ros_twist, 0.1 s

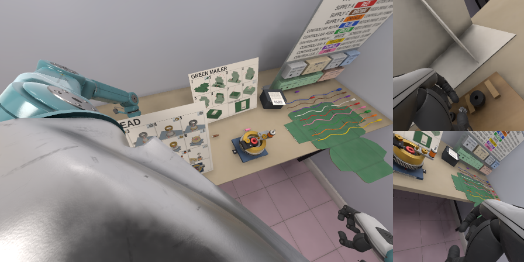R 340 -329 163, 0 0 -100, 98 20 0, 16, tips 16 25 107, 17 69 107, 6 43 74. L 172 509 16, 0 0 -100, 51 86 0, 11, tips 17 -28 106, 18 -66 108, 6 -44 74. Base. Head 39 58. Camera 86 43 672, 41 33 -85, 63 -78 0

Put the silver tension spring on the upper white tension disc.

right_twist: {linear: {x: 0.000, y: 0.000, z: 0.000}, angular: {x: 0.00, y: 0.00, z: 0.00}}
right_gripper: {position: 0.016}
right_thumb: {thumb_x: 0.000, thumb_y: 0.000, thumb_z: 0.000}
right_index: {index_x: 0.000, index_y: 0.000, index_z: 0.000}
right_middle: {middle_x: 0.000, middle_y: 0.000, middle_z: 0.000}
left_twist: {linear: {x: 0.001, y: 0.005, z: -0.026}, angular: {x: 0.00, y: 0.00, z: 0.00}}
left_gripper: {position: 0.007}
left_thumb: {thumb_x: 0.000, thumb_y: -0.021, thumb_z: -0.010}
left_index: {index_x: 0.000, index_y: 0.014, index_z: -0.010}
left_middle: {middle_x: 0.000, middle_y: -0.006, middle_z: -0.026}
cmd_vel: {linear: {x: 0.000, y: 0.000}, angular: {z: 0.00}}
head: {pan: 0.00, tilt: 0.00}
